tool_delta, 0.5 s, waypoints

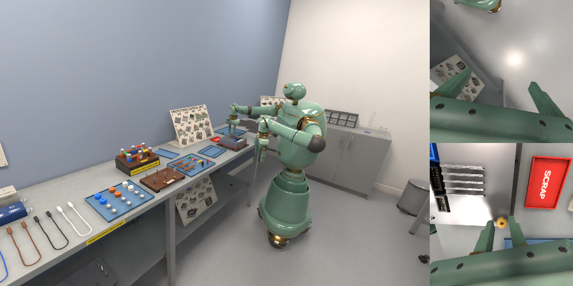R 182 543 1658, -1 100 0, -93 -1 36, 28. L 306 504 1115, -1 100 0, 8 0 -100, 110. Base. Camera 627, 2 37 93, 100 -7 0

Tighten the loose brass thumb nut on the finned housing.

R500500502500500426500 L500500500 B500500500
